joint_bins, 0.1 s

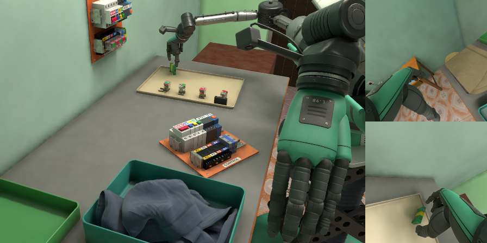R joints 129 78 -124 84 60 -75 82, 535 -599 64, 0 0 -100, 34 -94 0, 42, tips 15 7 124, 15 86 126, 6 44 74, -10 40 66, -22 39 60. L joints 130 78 -80 86 55 -111 55, 471 577 326, -1 1 -100, -42 -91 -1, 96, tips 15 12 123, 21 -106 124, 4 -106 125, -13 -107 122, -28 -104 102. Torso joints 167. Base. Camera 641 903 628, -9 -86 -50, -100 8 4

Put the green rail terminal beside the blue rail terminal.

124 127 127 128 126 131 132 99 128 128 128 128 128 128 128 128 128 128 128 128 128 128 128 128 128 128 128 128 128 128 255 128 128 128 128 128 128 128 128 128 128 128 128 128 128 128 128 128 128 128
